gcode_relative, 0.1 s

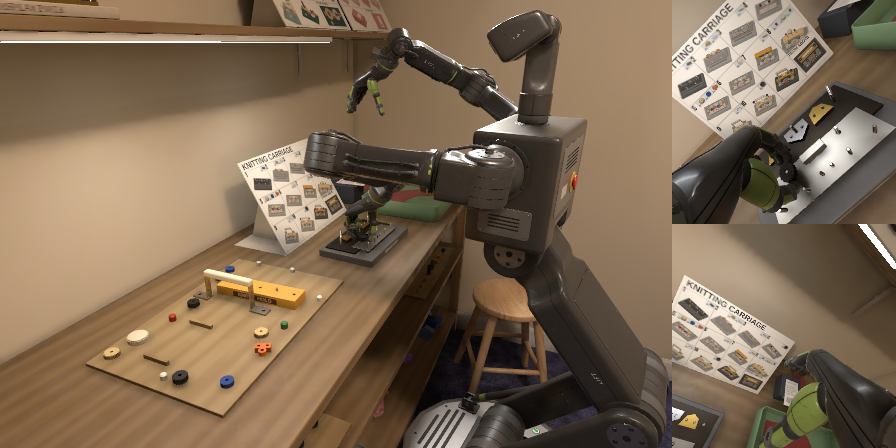R 563 -177 384, 0 0 -100, 100 0 0, 96, tips 15 -12 123, 21 106 124, 4 106 125, -13 107 122, -28 104 102. L 448 9 53, -1 0 -100, -100 2 1, 31, tips 16 -24 124, 24 -69 125, 6 -70 125, -10 -41 63, -22 -40 57. Base. Camera -220 1031 574, 56 -74 -37, -80 -59 -1

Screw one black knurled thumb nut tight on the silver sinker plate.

T1 G91 G1 X0.1 Y-0.5 Z-0.1
T2 G91 G1 X0.0 Y-0.4 Z0.4 A-0.1 B0.0 C9.3 S30.3
